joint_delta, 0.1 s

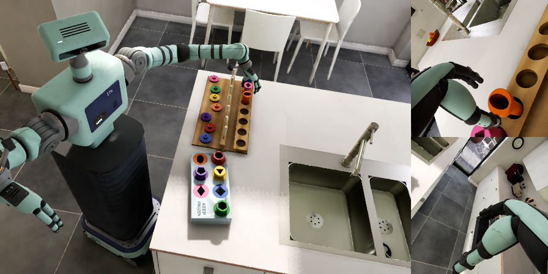R joints -18 106 70 92 148 -127 60, 314 -464 503, 0 0 -100, 100 0 0, 81, tips 13 -10 103, 18 89 104, 3 90 105. L joints 17 68 7 66 101 -79 -6, 458 617 121, 0 0 -100, -100 10 0, 60, tips 12 -3 105, 20 -75 105, 5 -75 105. Torso joints 355. Base. Camera 728 -578 1160, -24 59 -77, 89 46 8

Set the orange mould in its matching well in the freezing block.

L499499500501500500501501t500500500i500500500m500501500 B500500500
